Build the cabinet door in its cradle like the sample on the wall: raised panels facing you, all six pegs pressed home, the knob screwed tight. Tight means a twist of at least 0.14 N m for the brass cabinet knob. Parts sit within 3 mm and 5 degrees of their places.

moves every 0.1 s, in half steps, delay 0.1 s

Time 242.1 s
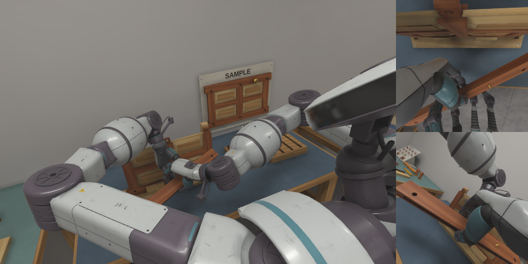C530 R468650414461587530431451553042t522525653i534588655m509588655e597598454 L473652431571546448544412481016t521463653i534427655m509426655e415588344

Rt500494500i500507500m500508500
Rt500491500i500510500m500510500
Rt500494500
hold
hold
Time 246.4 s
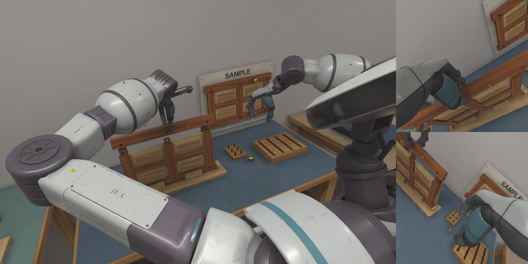C530 R563619482500600499436501577062t522517653i534599655m509599655e690579436 L459616472501600501538500408016t522464653i534427655m509427655e417569343

L499512506t502478493i498513495m499510495
L500510504
L498510504
L497510501
L497510501
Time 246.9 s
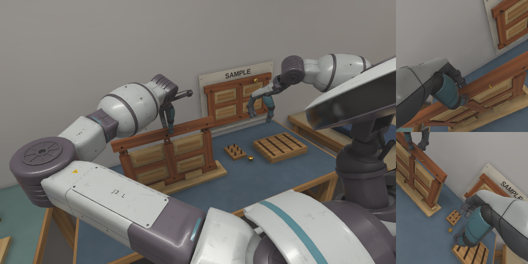C530 R563619482500600499436501577062t522517653i534599655m509599655e690579436 L459620473501600501539500408016t522464653i534428655m509427655e417570344

L500512500
L502514501
L502514501
L500512500
L500506500
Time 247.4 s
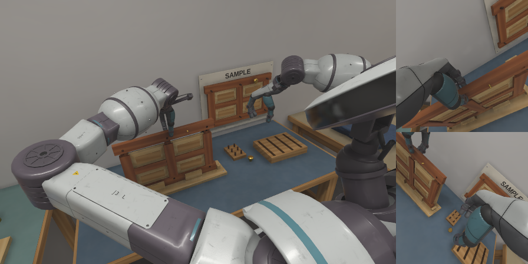C530 R563619482500600499436501577062t522517653i534599655m509599655e690579436 L459624473501600501539500408016t522464653i534428655m509427655e417572344

hold
hold
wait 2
L500506500
L501514498
L499518497
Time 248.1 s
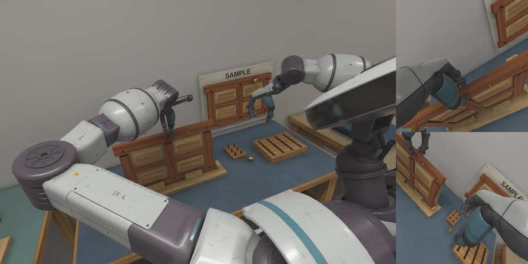C530 R563619482500600499436501577062t522517653i534599655m509599655e690579436 L459626474501600501539500408016t522464653i534428655m509427655e417573344

L501514498
L500508500
Lt502478493m499509496
hold
hold
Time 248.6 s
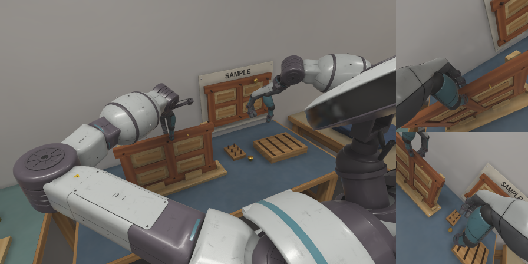C530 R563619482500600499436501577062t522517653i534599655m509599655e690579436 L459629473501600501539500408016t522464653i534428655m509427654e417575344

hold
Rt500505500i499496500m500496500 L501502498t501489497i499507498m500505498
Rt500508500i499493500m500493500 Lt500500501i500501500m500501500
Rt500511500i500490500m500490500 Lt500501500i500499500m500499500
Rt500511500i500489500m500489500 Li500499500
Rt500510500i500489500m500489500 Lt500500499i500499500m500499500
R500500500t500508500i500495500m500495500 Li500499500m500498500
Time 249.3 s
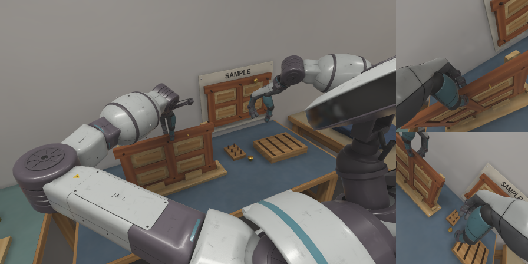C530 R563619482500600499436501577040t522528653i534588655m509588655e690579436 L459629473501600501539500408020t522467654i534426655m509426655e416575344

Rt500502500i500496500m500496500 Lt500504500i500495500m500494500
Rt499502500 L500500500t500508500i500487499m500489500
Rt500502499m499497499 Lt500506500
Rt501512497i499493498m499493497 Lt500502500i499493500
Rt500501500i500499500m500499500 Lt500498500
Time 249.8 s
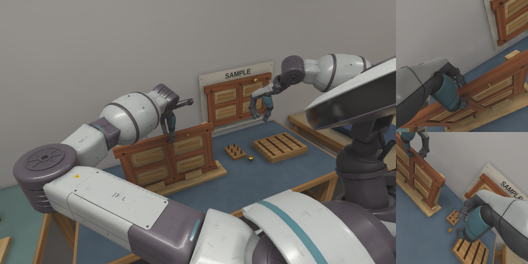C530 R563619482500600499436501577025t521535653i534581655m509581654e690579436 L459629473501600501539500408037t522473653i534415654m509415655e416575344

Rt500503500i500498500m500498500
R495512511499496502500t499495502i501503501m500503502 L500484500i500501500e503486499
R485530530499492502500e488512510 L498456499e504476497
R475554555498486504500e478520518 L482438487500502500500e496476478
R462568575499482506500i500501500m500501500e465526525 L453436465500506500500e483484449
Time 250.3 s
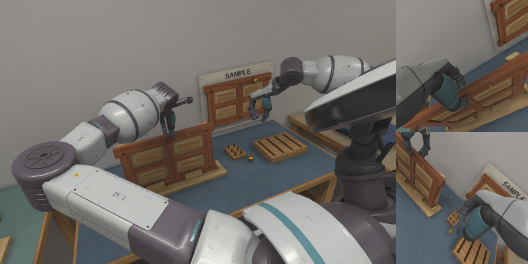C530 R561622485500600498434501575022t521537653i534579655m509579655e689581437 L459626473501600501539500408037t522471653i533414655m509414655e417573344

R455590585499478506500e455542531 L420456440498508499500e471502420
R450592591501476507500e447546534 L401462426500510500500e466512402
R450594596501476507500e440550535 L392468417500510500500e469512393
R452598597501476507500e430554537 L393470415498510499500e474516395
R453596597500476509500e422558535 L393470415498512499500e481518399
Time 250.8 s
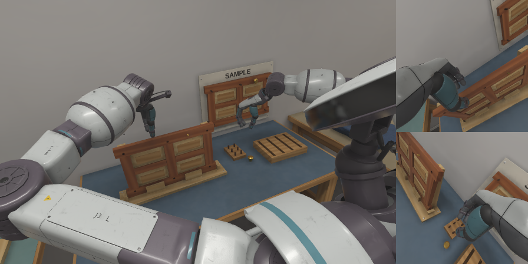C530 R550642506495600496421498561024t521536653i534580655m509580655e677590445 L439613458500600501532501405037t522471653i533414655m509414655e410572324

R453596597500476509500 L393480415498512499500e484520402
R453594593501478507500 L391490414498512499500
R456592583501480507500 L391502414498510499500
R463588564500484504500 L390512416498510499500
R474580543501490503500 L393520415500512500500
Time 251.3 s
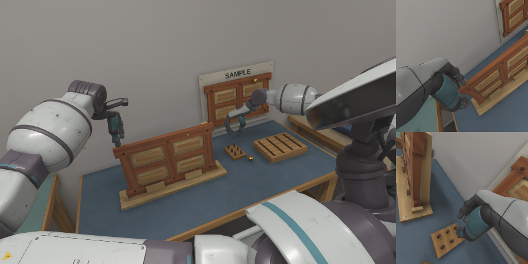C530 R538666530490599493410493544024t521536653i534580655m509580655e654606453 L411608436500600501522501403037t522471653i533414655m509414655e407579298

R482568522502494501500 L395528416500512500500
R491554509e478526500 L397530415500510500500e505522431
R495536502e492514498 L405530421500510500500e506516443
R498516499502500501500e500504500 L417524434500508500500
L434520449500506500500
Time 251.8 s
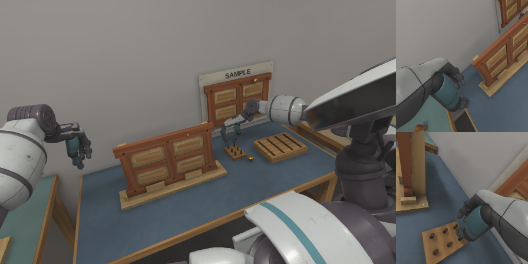C530 R533682536489599493408493539024t521536653i534580655m509580655e643616454 L384615414500600501513501401037t522471653i533414655m509414655e407586279

L454516463497506501500
L473510478
L488502492
L498500499500500500500
hold
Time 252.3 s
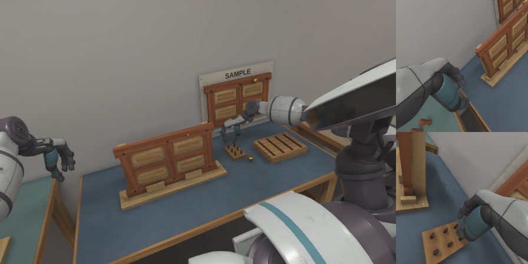C530 R533682536489599493408492539024t521536653i534580655m509580655e643616454 L373618405500600501509501400037t522471653i533414655m509414655e408588275

hold
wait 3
R496520500
R494538499
R492548498
R496538500
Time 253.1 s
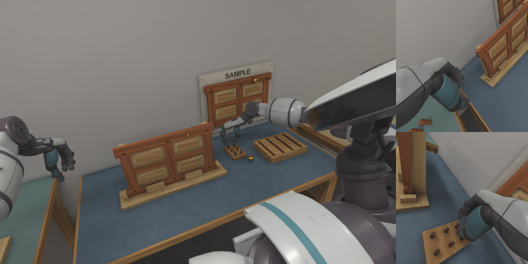C530 R532686536489599493408492539024t521536653i534580655m509580655e642618454 L373618405500600501509501400037t522471653i533414655m509414655e408588275

R496522498
hold
hold
hold
hold
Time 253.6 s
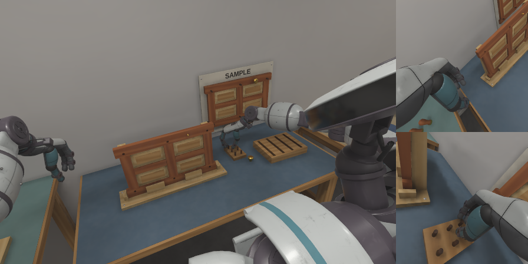C530 R532691536488599493408492539024t521536653i534580655m509580655e641621453 L373618405500600501509501400037t522471653i533414655m509414655e408588275

Rt500503500i500498500m500498500
Rt500506500i500495500m500495500
Rt500506500m500495500
Rt500505500i500495500m500495500
Rt500505500i500495500m500495500
Rt500505500i500495500m500495500
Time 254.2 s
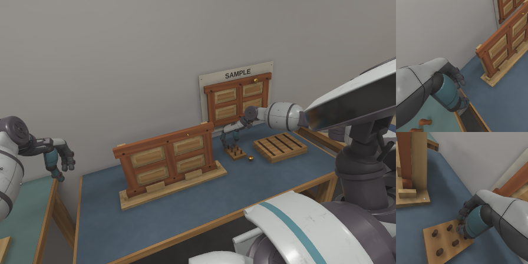C530 R532691536488599493408492539011t522542654i534574655m509574655e641621453 L373618405500600501509501400037t522471653i533414655m509414655e408588275

Rt500505500i500494500m500494500
Rt500505500i500494500m500494500
R500496500t500505500i500494500m500495500
R500476500t500503499i499499499m500499499
R501452498t500503498e512474504
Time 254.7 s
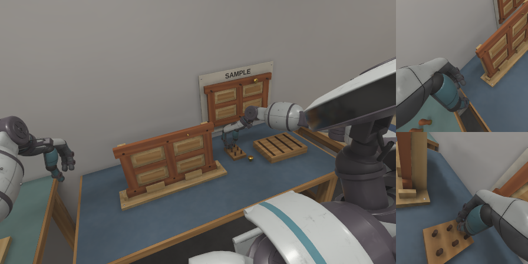C530 R532690536489599493408492539000t522548654i534567655m509566655e641621453 L373618406500600501509501400037t522471653i533414655m509414655e408588275

R502442483508498497500t500506498i499496499m500496499e532460503
R501450462516496495500m500496499e550454498
R498464432530494488500
R496474406538490486500
R496482393544490484500e566442488
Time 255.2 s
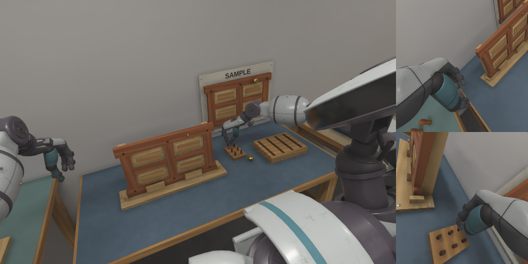C530 R532679526494599509407491535000t521552653i534564655m509564654e650611453 L373618406500600501509501400037t522471653i533414655m509414655e408588275

R497486395541490485500e550452489
R496486397542490483500
R496490393545490482500
R495488390547488483500
R496486384549488482500e506520496
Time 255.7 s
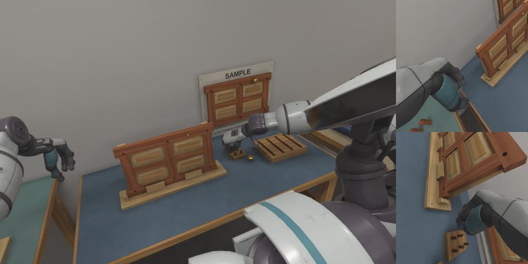C530 R532676500505588547403494523000t521552653i534564655m509564654e663603450 L373618405500600501509501400037t522471653i533414655m509414655e408588275

R494486378553488479500e487522503
R485496383555488479500e464532509
R471506401555488479500e434534516
R451524424554488478500
R433538446554490478500
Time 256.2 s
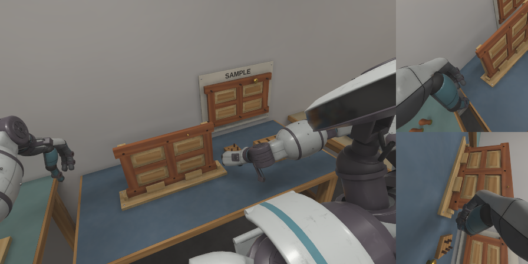C530 R529673473510556582401502511000t521552653i534565655m509564654e659610451 L373618405500600501509501400037t522471653i533414655m509414655e408588275

R418552468551490479500e369556515
R413556486547490481500e373548508
R425554498538492483500e394536503
R443548507529494488500
R465538516515496492500
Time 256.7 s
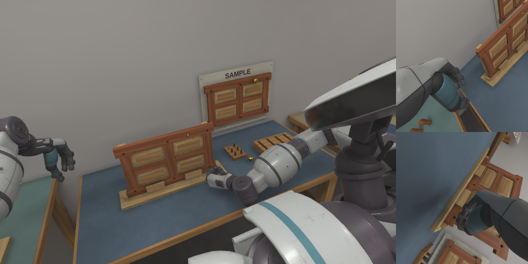C530 R510683468508518598401515506000t521552653i534565655m509564654e629623454 L373619406500600501509501400037t522471653i533414655m509414655e408588275

R482528518506496496500
R494516513
R498508504
R499502502500500500500
R499500502
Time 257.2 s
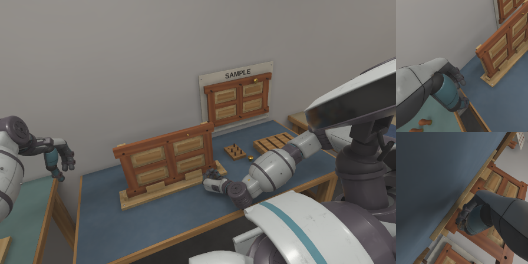C530 R506688471507513599402517505000t521552653i534565655m509564654e623627453 L373618406500600501509501400037t522471653i533414655m509414655e408588275

hold
R500500500
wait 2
R503500504498488499500
R506500510497476496500
R511500514497470496500e556458508
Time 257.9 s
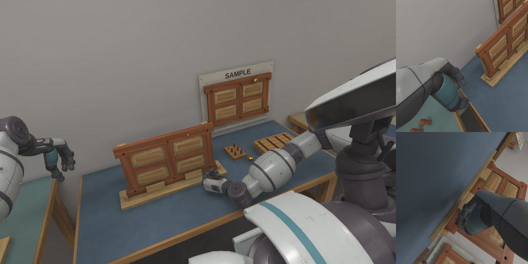C530 R506688471504513599401517502000t521552653i534565655m509564654e624626453 L373618405500600501509501400037t522471653i533414655m509414655e408588275

R511498514497468496500
R510500516496468496500
R508498515495468497500
R508500515495468497500
R510500516497468496500e548468497
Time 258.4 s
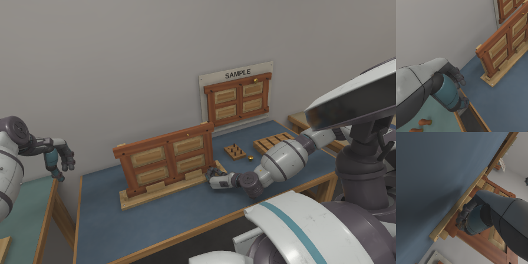C530 R507688475478516596405519475000t521552653i534565655m509564654e639617454 L373618405500600501509501400037t522471653i533414655m509414655e408588275

R508500515497474496500
R507498513496480498500
R504500504498488499500
hold
hold
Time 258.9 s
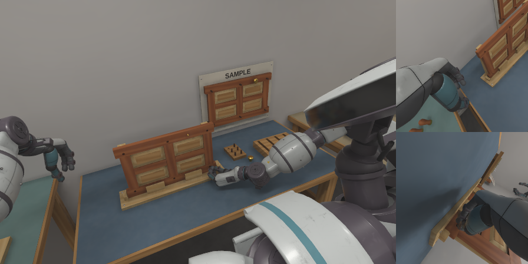C530 R508688477460519590412520457000t521552653i534565655m509564654e648612454 L373618406500600501509501400037t522471653i533414655m509414655e408588275

hold
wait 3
R495502506500498500500
R492504512
R493504514500498500500
R494502513
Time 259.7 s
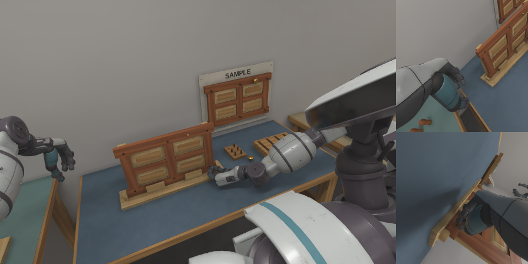C530 R507689478459519589413520455000t521552653i534565655m509564654e648612454 L373618405500600501509501400037t522471653i533414655m509414655e408588275

R496502513
R496502513
R496502513
R494502513
R496502509
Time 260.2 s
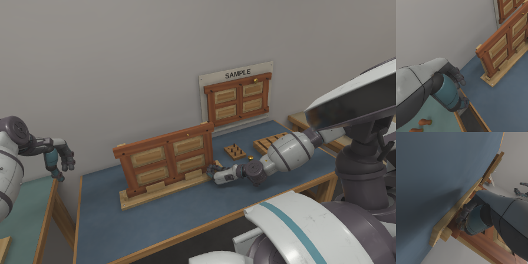C530 R505689482458519589413520455000t521552653i534565655m509564654e647613454 L373618405500600501509501400037t522471653i533414655m509414655e408588275

hold
hold
hold
Rt500500499i500502500m500502501
Rt500493500i501507500m500508501
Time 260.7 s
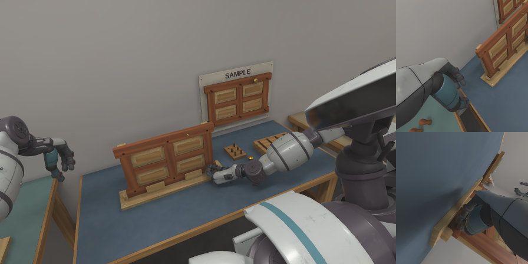C530 R505690482458519589413520455000t521552653i534564655m509563654e647613454 L373618405500600501509501400037t522471653i533414655m509414655e408588275

Rt500488501i501512501m500513501
Rt500488501i501513501m501514501
Rt500490501i499507500m501511501
Rt500492500m500504500
Rt500493501m499500500
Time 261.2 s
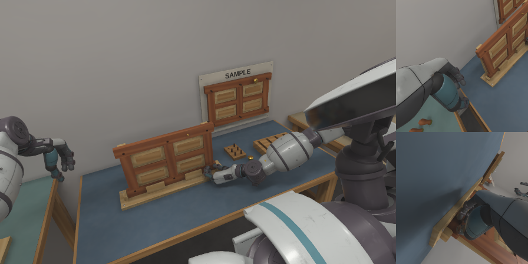C530 R505690482458519589413520455017t522541653i534577655m509579654e647613454 L373618405500600501509501400037t522471653i533414655m509414655e408588275

R503500504t500494501m500499500
R506500487497500501500m500499500e502492501
R512500468496502500500t499495501
R501500462489506504500t499500500
R488500471481510506500t500503500
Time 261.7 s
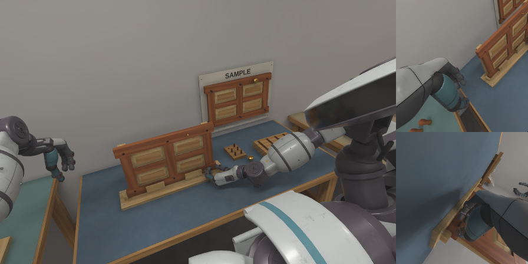C530 R506690478459521589413519455023t521534654i533577655m509578654e647612454 L373618406500600501509501400037t522471653i533414655m509414655e408588275

R477500479477512506500
R476500486477512506500
R479500494481508506500t500501500
R483500503487506504500
R490498506
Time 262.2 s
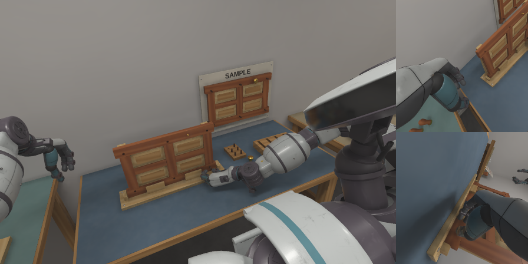C530 R501690474466535587408506461019t521538653i533577655m509578654e643614454 L373618406500600501509501400037t522471653i533414655m509414655e408588275

R496500503497502501500
R500500500
hold
hold
R496502503e495494502
R495504506
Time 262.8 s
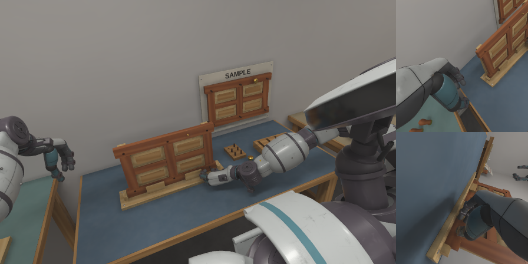C530 R501690475467536587407505462019t521538653i533577655m509578654e642614454 L373618405500600501509501400037t522471653i533414655m509414655e408588275

R491502513
R493502519
R493500523
R492502530t499503499
R490504529
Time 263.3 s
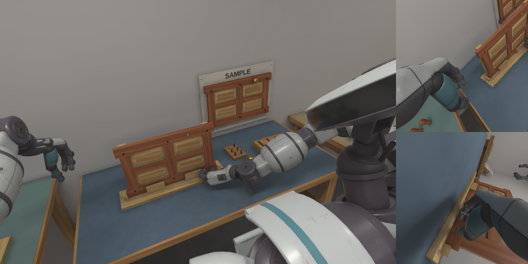C530 R500691476467536587407505463020t523537654i533577655m509578654e640614455 L373618405500600501509501400037t522471653i533414655m509414655e408588275

hold
Rt496502500
hold
Rt496503500
Rt496503500
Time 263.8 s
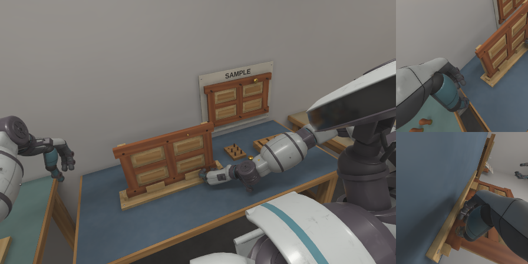C530 R500691477468536588407505464020t523537653i533577655m509578654e640614455 L373618405500600501509501400037t522471653i533414655m509414655e408588275

Rt495503500
hold
Rt495503500
R494502517
R500500504t495504500
R505500489e512496499
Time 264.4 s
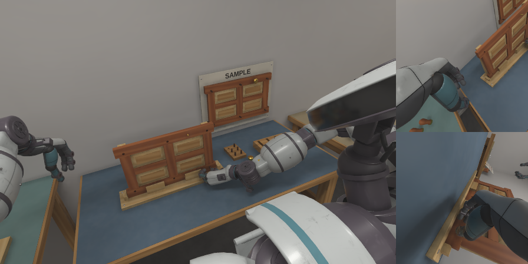C530 R500691476468536588407505464020t522538654i533577655m509578654e640614455 L373618405500600501509501400037t522471653i533414655m509414655e408588275

R511498474t496504499e512494499
R513496462e512498499
R515498461t502499500e514502498
R510500476t504497500
R504500493
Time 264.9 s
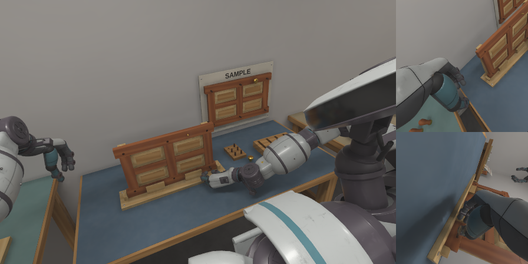C530 R502690470467536587407505462016t518541653i533577655m509578654e643614454 L373618405500600501509501400037t522471653i533414655m509414655e408588275

hold
hold
R516474499491504500500t500499500i500501500m500501500
R535446502479510501500t500497500i500503500m500502500
R552418504469514504500e557420497
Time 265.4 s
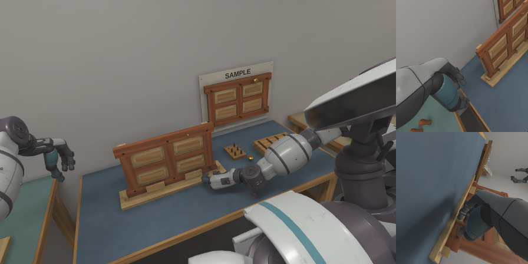C530 R504689469468538587407504463019t521538653i533578655m509578654e644613454 L373619406500600501509501400037t522471653i533414655m509414655e408588275

R564406503462518505500e567404491
R572392507455522504500e578386483
R576390513451524504500e576382473
R573406532447526503500
R567424554445526504500
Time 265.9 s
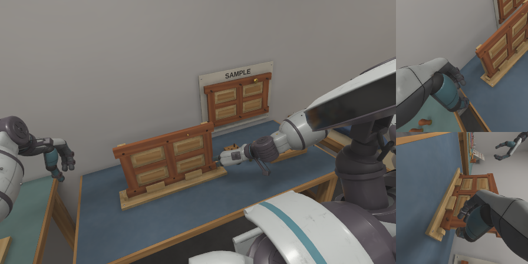C530 R521666470479565573402491480024t521535653i533580655m509580654e662588451 L373618406500600501509501400037t522471653i533414655m509414655e408588275

R554458581445528504500
R540488598446526504500e495412484
R525508593456522503500e471426495
R512512575470516503500
R504516558477512502500
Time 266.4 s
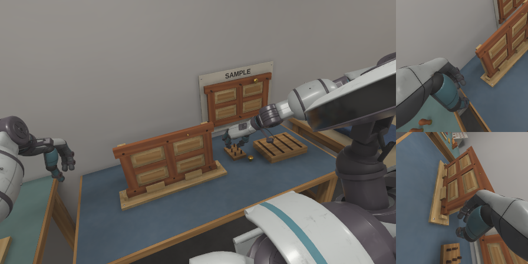C530 R534658488489591541402484508024t521535653i533580655m509580654e667565445 L373618406500600501509501400037t522471653i533414655m509414655e408588275

R508518555479510501500
R508518555481510502500e454470506
R507518557481510502500e479514512
R507522557481510502500e503558517
R508522555481510502500
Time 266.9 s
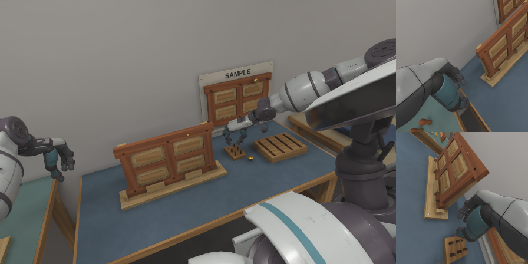C530 R535662502490597524403485520024t521535653i533580655m509580654e657558447 L373618405500600501509501400037t522471653i533414655m509414655e408588275

R508522555481510502500
R507524562479512503500
R509536581471514504500
R508548587469516504500
R506560568476512504500
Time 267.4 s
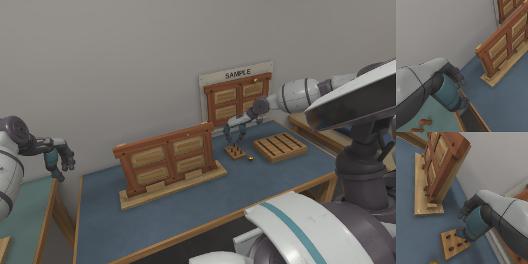C530 R537669517490599505406489532024t521535653i533580655m509580654e657580452 L373618405500600501509501400037t522471653i533414655m509414655e408588275

R500560540486508502500
R498550517
R496534503500502500500
R498516499
hold
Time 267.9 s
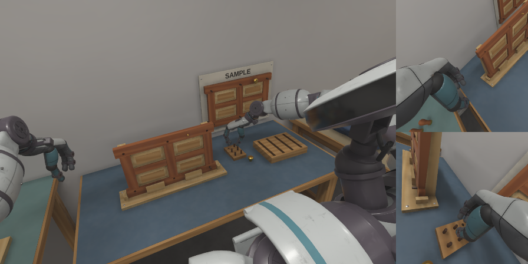C530 R537682527489599492408493539024t521535653i533580655m509580654e650595455 L373618406500600501509501400037t522471653i533414655m509414655e408588275

hold
hold
hold
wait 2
R497520496
R496540496e494516499
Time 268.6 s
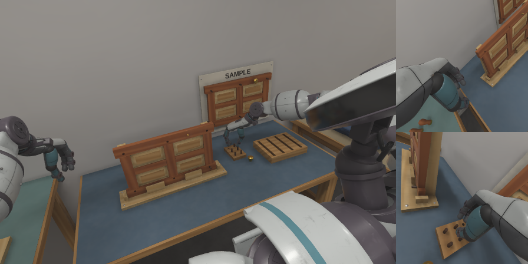C530 R537682527489599493408492539024t521535653i533580655m509580654e650595455 L373618405500600501509501400037t522471653i533414655m509414655e408588275

R494550495e488520501
R494538499
R496524498
hold
hold
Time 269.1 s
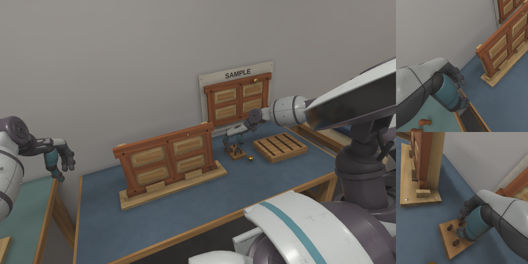C530 R536692526489599493408493539024t521535653i533580655m509580654e647600455 L373618406500600501509501400037t522471653i533414655m509414655e408588275

hold
hold
Rt500504500i500496500m500497500
Rt500505500i500495500m500495500
Rt500505500i500494500
Rt500504500i500494500m500495500
